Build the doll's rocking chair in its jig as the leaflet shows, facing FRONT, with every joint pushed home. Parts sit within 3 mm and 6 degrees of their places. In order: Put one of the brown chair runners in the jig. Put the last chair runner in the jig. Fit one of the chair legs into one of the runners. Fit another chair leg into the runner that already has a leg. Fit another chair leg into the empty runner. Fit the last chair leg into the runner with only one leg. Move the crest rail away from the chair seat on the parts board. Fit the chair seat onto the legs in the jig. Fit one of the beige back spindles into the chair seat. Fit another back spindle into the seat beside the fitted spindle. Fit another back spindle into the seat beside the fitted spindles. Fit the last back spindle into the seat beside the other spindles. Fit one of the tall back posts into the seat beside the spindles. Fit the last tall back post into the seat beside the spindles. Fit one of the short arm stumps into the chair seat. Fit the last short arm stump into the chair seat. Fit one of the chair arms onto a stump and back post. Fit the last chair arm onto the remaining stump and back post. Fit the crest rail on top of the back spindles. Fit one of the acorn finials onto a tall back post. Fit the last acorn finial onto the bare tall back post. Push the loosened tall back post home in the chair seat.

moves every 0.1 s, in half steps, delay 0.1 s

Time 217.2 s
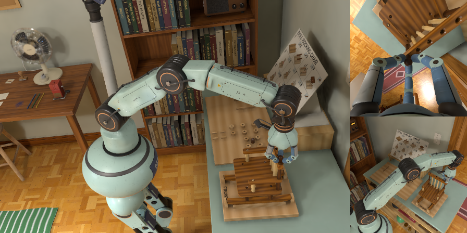C539 R558719447500600506595498531015t500484646i513508645m487508646e480645482

Ri505503501
hold
hold
hold
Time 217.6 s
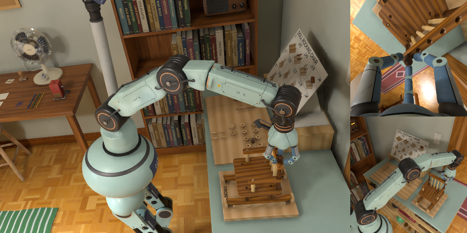C539 R558719447500600506595498531028t500478646i519511646m481511646e480645482

R500498500
R500484500
R499470502
R497466508498500499500
R491468518
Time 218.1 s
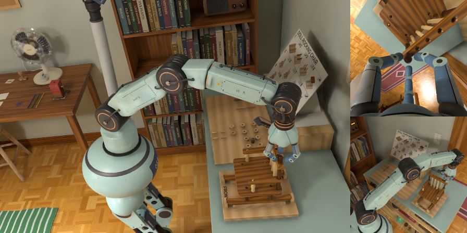C539 R558716448500600506595498531029t500478646i519511646m480512646e479644482

R480478543500500497500
R470492568501502493500
R462508592500502487500
R458524607498502483500
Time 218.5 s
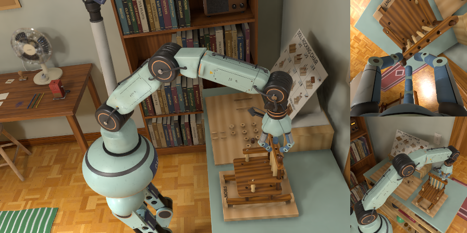C539 R554711457504600505595495531029t500478646i519511646m480512646e473634488

R461542609497504480500
R467558608499504479500
R473568603499504479500
R477572601499502479500
